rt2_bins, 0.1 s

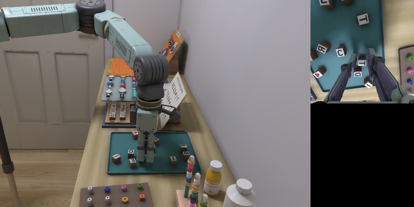R 762 34 35, 0 0 -100, 22 -97 0, 24. Base. Camera 942 -554 493, -24 86 -44, 95 30 6

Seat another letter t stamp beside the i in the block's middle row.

0 128 128 128 128 128 128 234 128 128 128
